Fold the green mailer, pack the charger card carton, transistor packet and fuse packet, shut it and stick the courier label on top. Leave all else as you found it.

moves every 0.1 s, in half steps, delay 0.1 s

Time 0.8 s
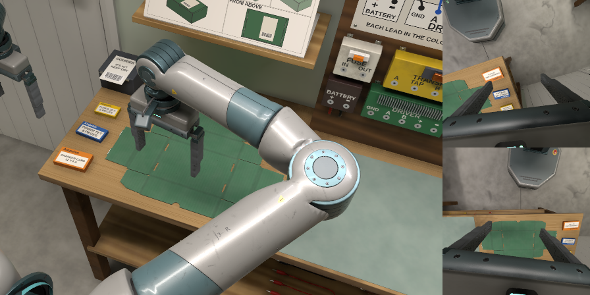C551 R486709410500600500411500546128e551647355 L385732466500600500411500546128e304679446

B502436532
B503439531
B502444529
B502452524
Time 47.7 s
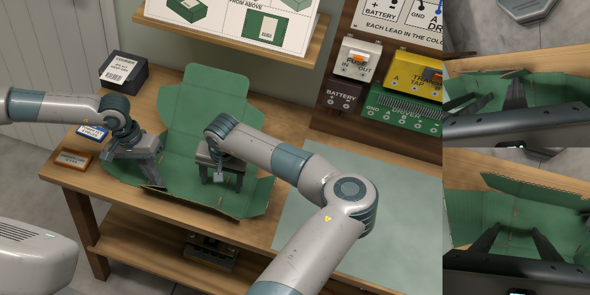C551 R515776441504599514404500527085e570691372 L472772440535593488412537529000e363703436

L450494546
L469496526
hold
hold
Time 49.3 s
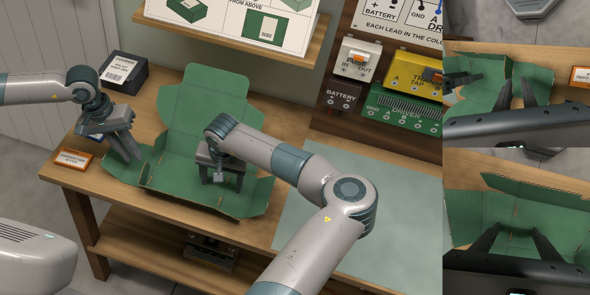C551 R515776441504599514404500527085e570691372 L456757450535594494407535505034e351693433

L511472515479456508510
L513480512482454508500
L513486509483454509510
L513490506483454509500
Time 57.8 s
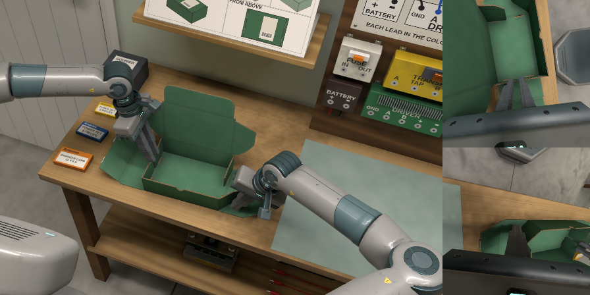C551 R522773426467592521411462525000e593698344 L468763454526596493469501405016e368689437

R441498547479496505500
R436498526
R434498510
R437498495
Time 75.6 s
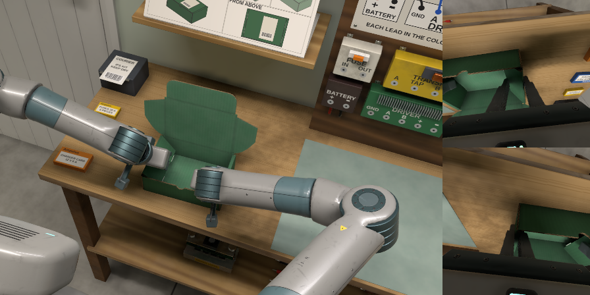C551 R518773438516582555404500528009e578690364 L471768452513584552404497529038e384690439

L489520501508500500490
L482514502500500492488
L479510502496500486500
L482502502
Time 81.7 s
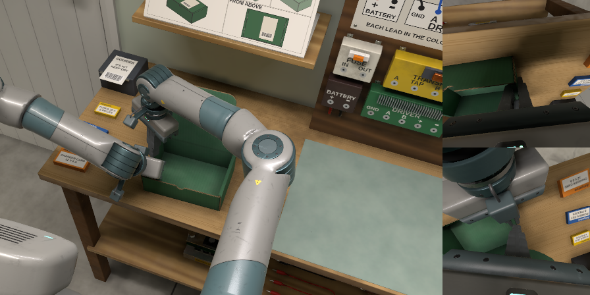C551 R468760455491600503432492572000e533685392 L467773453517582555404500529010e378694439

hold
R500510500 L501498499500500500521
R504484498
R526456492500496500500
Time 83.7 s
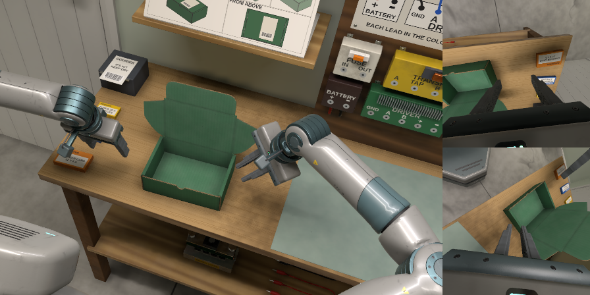C551 R530738423458585532463452579030e601689324 L437747449509595529404500529090e345675429

R582480450509516519500
R554486468 L487496502496498502500
hold
R510496492500502503500
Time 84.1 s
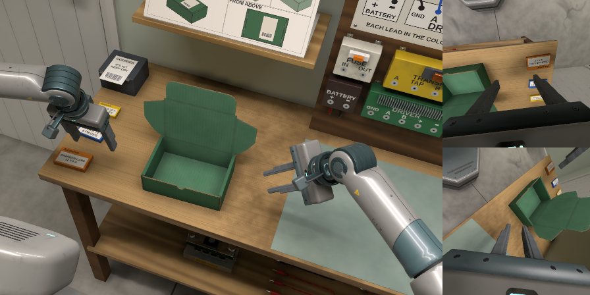C551 R543735415453579539474445579030e605692310 L432745451507597523404500529090e342675427

L497500500
hold
hold
hold
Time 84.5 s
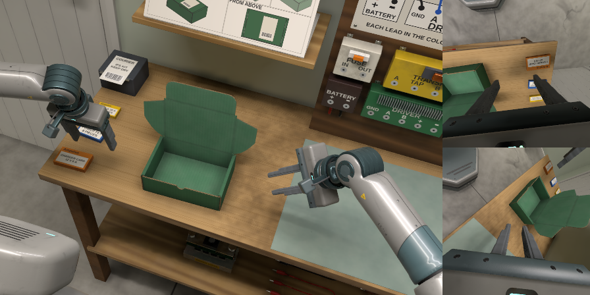C551 R544735415453579540475445580030e605692309 L432745451507597523404500528090e342675427

hold
L497498497
L496498499
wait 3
L483508504
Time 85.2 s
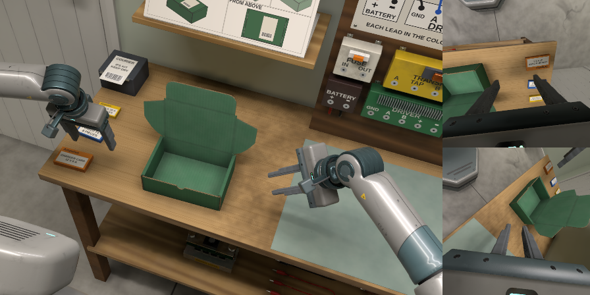C551 R544735415453579540475445580030e605692309 L431745451507597523404500528090e342675427

L466520507499500501506
L444536514e457522482
L427548521497500500513e446530476
L418556525497500500500e438536471
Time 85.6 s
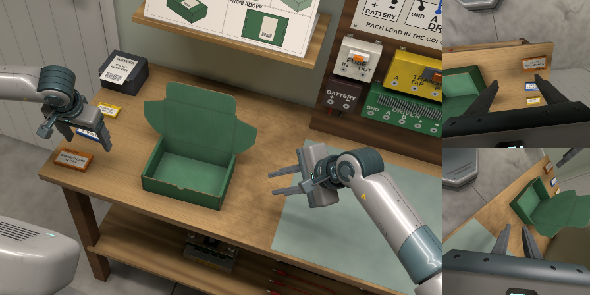C551 R544735415453579540475445580030e605692309 L425749453506597522404500528108e336678425

L416558524497500500517e437534468
L423552522497500500500
L436542517
L458528511499500501500
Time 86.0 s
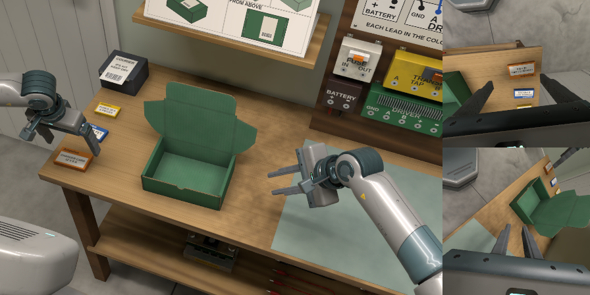C551 R543735415453579540475445580030e605692309 L412758457506598520404500528125e327683420

hold
L492504500
hold
hold
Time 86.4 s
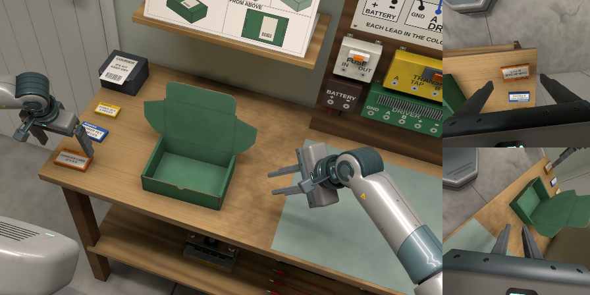C551 R543735415453579539475445580030e605692309 L410760458506598520404500528125e325684419

L499498499
L499502499
L499516501
L499534504
L500558508500502500500
L502572510
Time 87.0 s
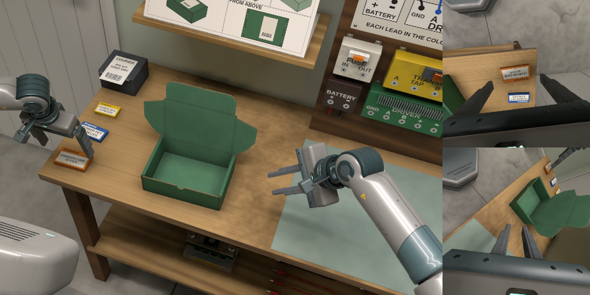C551 R543735415453579540475445580030e605692309 L410763458506598520404500528125e326686419

L502570510
L502554507
L502536504
L500522503
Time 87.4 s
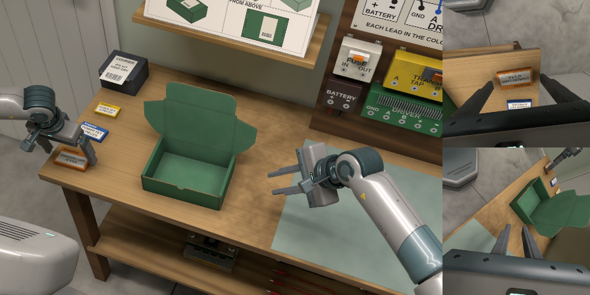C551 R543735415453579539475445580030e605692309 L410774460506598520404500529125e327691421

L500512500
hold
hold
L499500499500500500495
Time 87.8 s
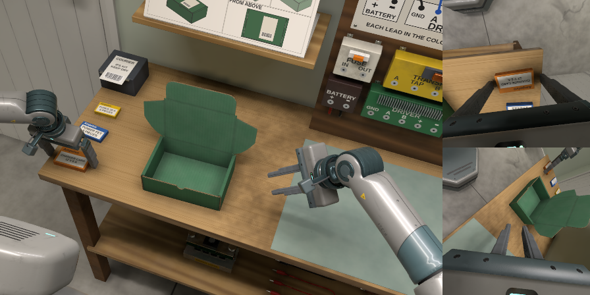C551 R543735415453579539475445580030e605692309 L410776460506598520404500529125e327692421

hold
L499498499500500500495
hold
L501498499500500500495
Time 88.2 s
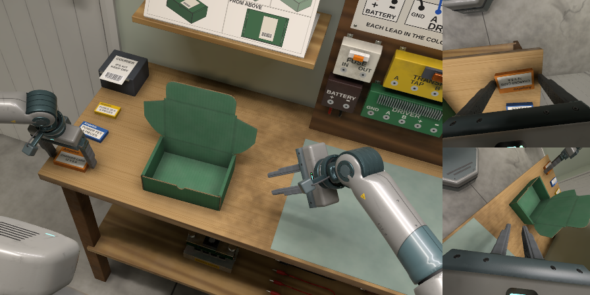C551 R543735415453579540475445580030e605692309 L410776460506598520404500529115e327692421

hold
L500498500500500500495
L499498499
L499498499500500500495
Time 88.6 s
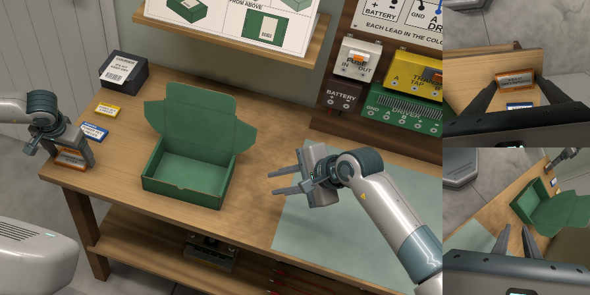C551 R543735415453579539475445580030e605692309 L410776460506598520404500529105e327692421

hold
L500498497500500500495
hold
L500498497500500500495
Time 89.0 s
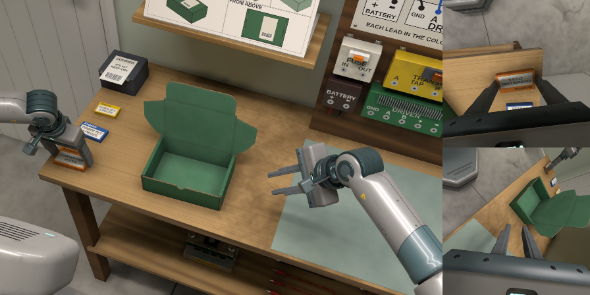C551 R543735415453579539475445580030e605692309 L410776460506598520404500529095e327692421

hold
L499498499500500500495
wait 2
L499480499
L501462499
L515436498e509470505
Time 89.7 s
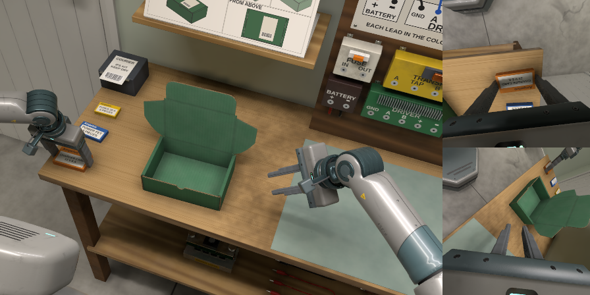C551 R543735415453579539475445580030e605692309 L410775460506598520404500529094e327691421

L534422495e525462514
L568426494e557462533
L600440491500500500500e587462547
L624456491
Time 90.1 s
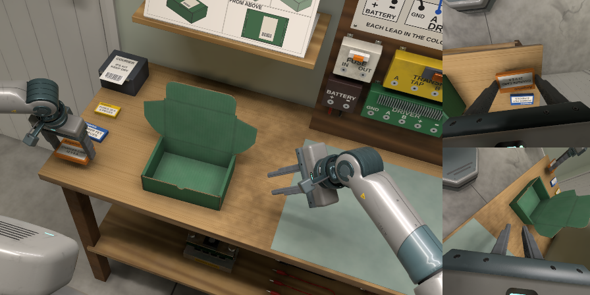C551 R543735415453579540475445580030e605692309 L416764460506598520404500529094e334685424

L637464489
L638470487
L641472487
L641474487
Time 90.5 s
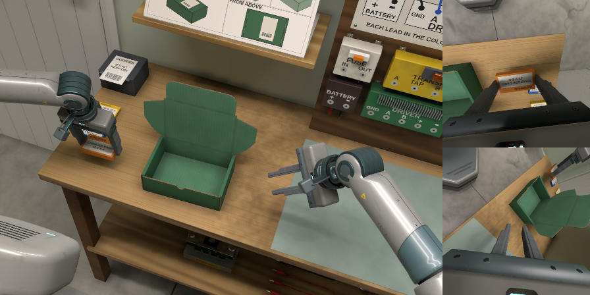C551 R544735415453579539475445580030e605692309 L438759459505598520404499529094e353681433

L641474487e636482531
L641474487
L641474487
L639474486501502499500
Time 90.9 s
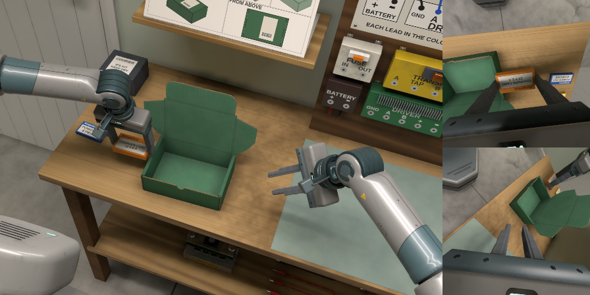C551 R544735415453579539475445580030e605692309 L460755457505598519404499529094e375679437

L640474489
L638474487
L634480489
L609502490
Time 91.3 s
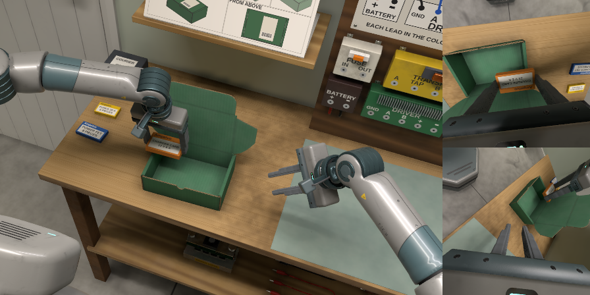C551 R544735415453579539475445580030e605692309 L482751455505598519405499530094e397677437

L577522492
L542524495
L518516498
hold
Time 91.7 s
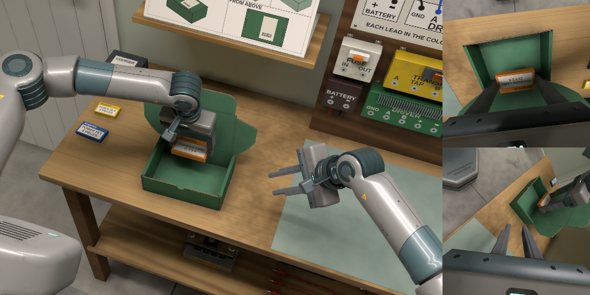C551 R544735415453579539475445580030e605692309 L495754454505598520405499530094e406680436

hold
hold
L497516500500498500500
L494534500500496500500
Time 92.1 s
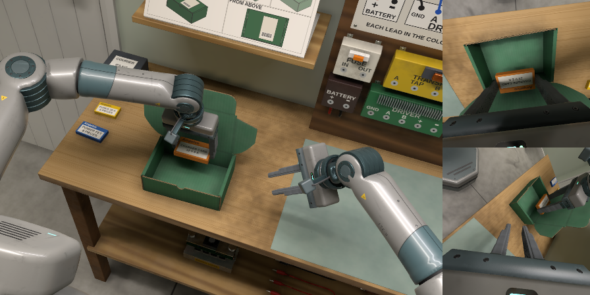C551 R544735415453579540475445580030e605692309 L496755454506598520405500530094e407680436

L494564500
L496584499e509544502
L499588499
L499576499
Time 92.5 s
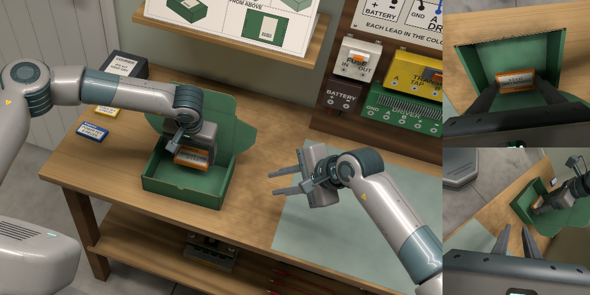C551 R544735415453579540475445580030e605692309 L495766454505598520404499528094e407686437

L499558499
L497540497
L497524497
L499512499500500500510
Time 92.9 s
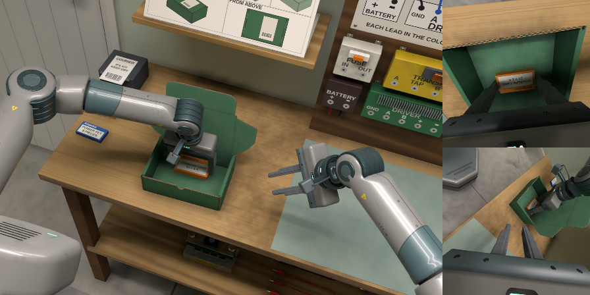C551 R544735415453579540475445580030e605692309 L495775454505598520404500528094e408691437

L499502499500500500508
hold
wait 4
L499472499
L496444499
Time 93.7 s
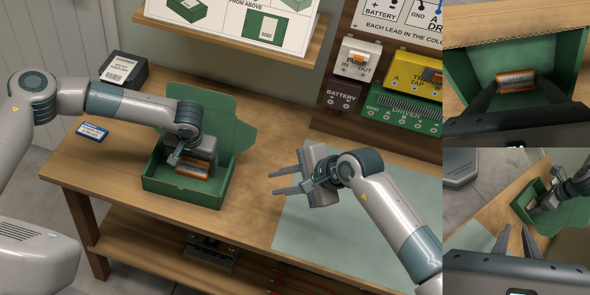C551 R544735415453579540475445580030e605692309 L495775454505598520404499528102e408691437

L493408499
L483388501
L455394505500502500500
L420416511500504500500
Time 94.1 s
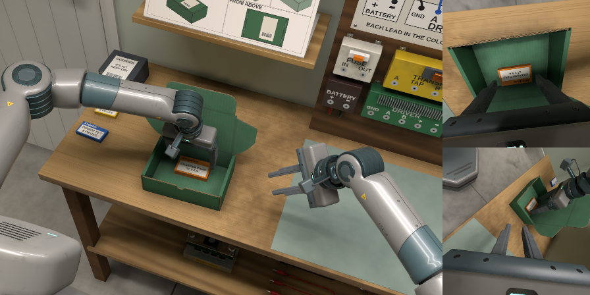C551 R544735415452579540475445580030e605692309 L494762455506598520404500528102e405682437

L389452516
L374480521500506500503
L367500528500506500500
L366508535500506500500
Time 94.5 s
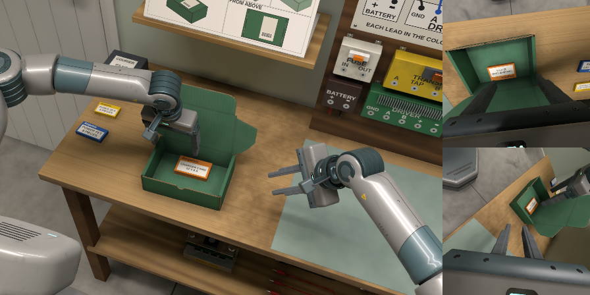C551 R544735415452579540475445580030e605692309 L478754457506598520405500531105e386679438

L368510545e378510492
L370508552499504501503e385510487
L373508557499504501500e392508483
L373508560499506501500
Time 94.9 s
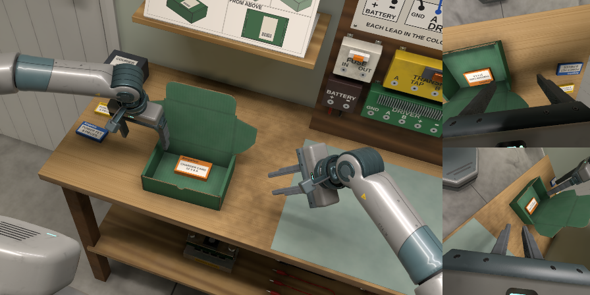C551 R544735415452579540475445580030e605692309 L457755465507598520406500533108e367680436

L374510562
L374510562500506500500
L373512560500506500500
L374512559500506500507
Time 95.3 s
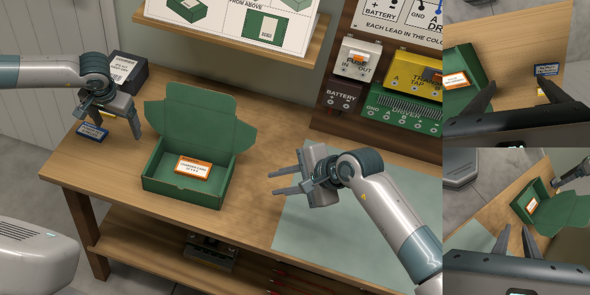C551 R544735415452579540475445580030e605692309 L438757474508598519407500536108e351683432

L388512552500506500500
L407512543501506501500
L439508526501506501500
L467504513
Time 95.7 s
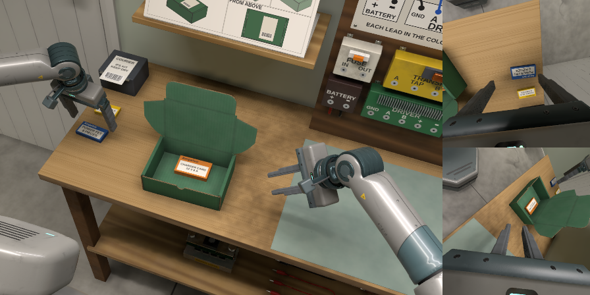C551 R543735415453579540475445580030e605692309 L421760483508598519408500540115e341686428

hold
hold
hold
hold
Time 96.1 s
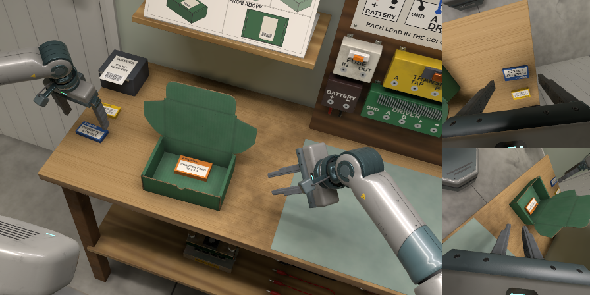C551 R544735415453579539475445580030e605692309 L418760484508598519409500541115e340686428

L500516500e507502504
L500534503
L502560507
L502572510
L502568510
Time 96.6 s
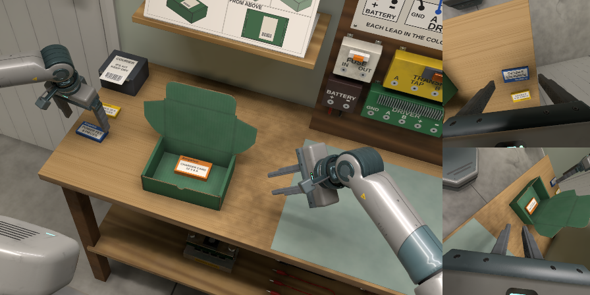C551 R543735415453579539475445580030e605692309 L419766485508598519409499541115e341689429

L502556507501498499500
L502536504
L501524501
hold
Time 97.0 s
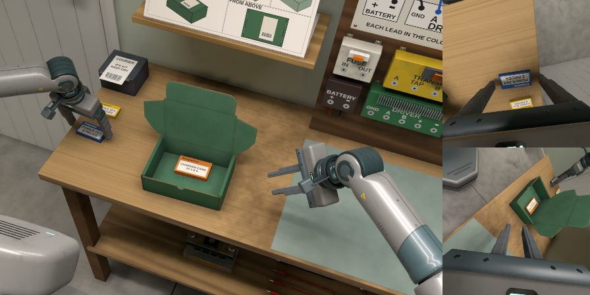C551 R543735415453579539475445580030e605692309 L419775486508598519408500540115e342692429

hold
hold
L499500499500500500495
hold
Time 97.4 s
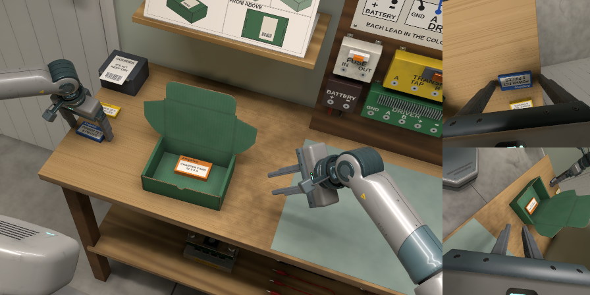C551 R543735415453579540475445580030e605692309 L419776486508598519408500540115e342693429

hold
L500498497500500500495
hold
L500498497500500500495
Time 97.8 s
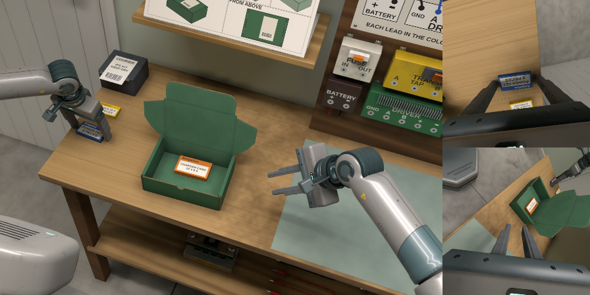C551 R544735415453579540475445580030e605692309 L419776486508598519408500540105e342693429

hold
L499498499500500500495
hold
L499498499500500500495
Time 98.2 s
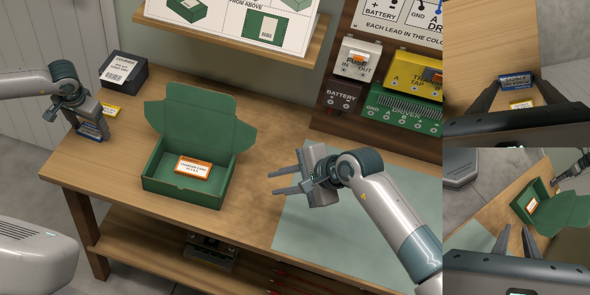C551 R543735415453579539475445580030e605692309 L419776486508598519408500540095e342693429

hold
L499498499500500500495
hold
L499498499500500500495
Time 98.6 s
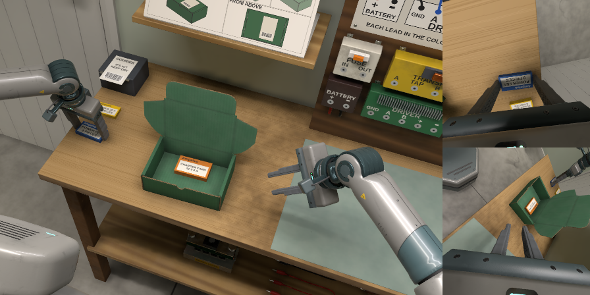C551 R543735415453579539475445580030e605692309 L419776486508598519408500540085e342693429

hold
L499498499500500500495
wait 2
L501480499500500500504
L503460497
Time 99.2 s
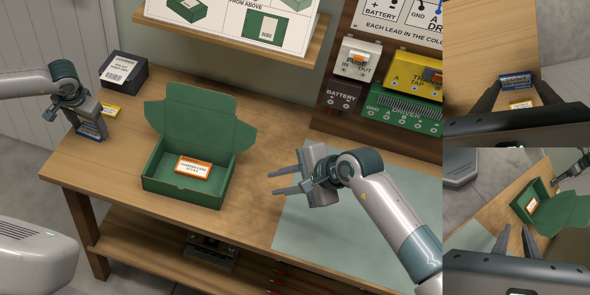C551 R543735415453579539475445580030e605692309 L419776486508598519408500540084e342693429

L512434489
L527420479
L557426460500498500500e529460510
L585440442500496500500e551464519
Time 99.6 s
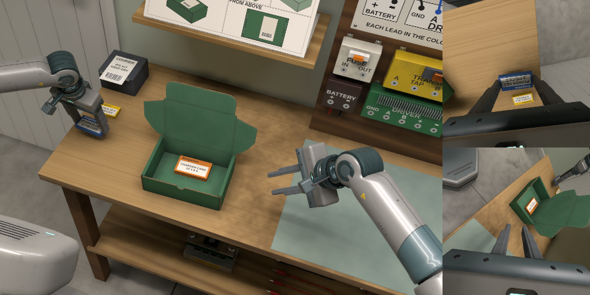C551 R543735415453579539475445580030e605692309 L423765484508598519408500540084e343688430

L604456427500494500500e569470525
L612466421500494500500e576476526
L615472418500494500500e586480527
L616474416500494500500e593478525
